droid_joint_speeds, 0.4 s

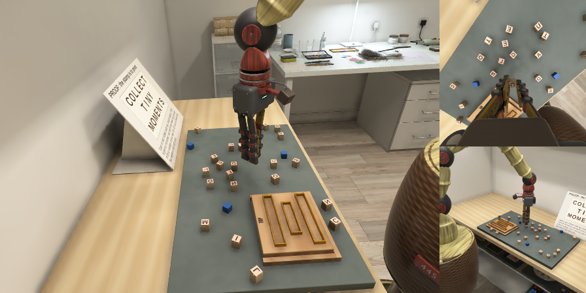R joints 39 11 31 98 -1 39 26, 432 -333 109, -1 -1 -100, -91 -42 1, 15. Torso joints 172. Camera 703 157 472, -30 -80 -53, -93 38 -5

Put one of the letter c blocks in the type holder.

[-0.38, -0.16, 0.08, 0.21, -0.01, -0.13, 1.78, 1.00, 0.000]
